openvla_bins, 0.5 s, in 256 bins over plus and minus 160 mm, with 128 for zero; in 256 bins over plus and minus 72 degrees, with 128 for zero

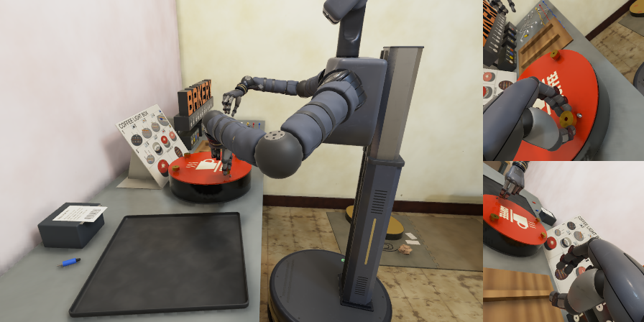R -57 -246 1410, -25 97 0, -51 -13 -85, 35, tips 15 22 125, 24 71 126, 6 72 125, -10 40 66, -21 39 60. L -54 29 973, 0 92 39, -8 39 -92, 20, tips 15 -29 124, 23 -64 125, 6 -65 125, -10 -43 56, -22 -42 50. Base. Camera 504, 0 -93 -37

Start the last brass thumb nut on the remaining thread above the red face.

128 128 128 128 128 128 93 128 128 128 128 128 128 128 128 128 128 128 128 128 128 128 139 129 132 128 128 128 12 128 125 126 128 130 128 128 130 127 128 128 128 128 128 128 128 128 128
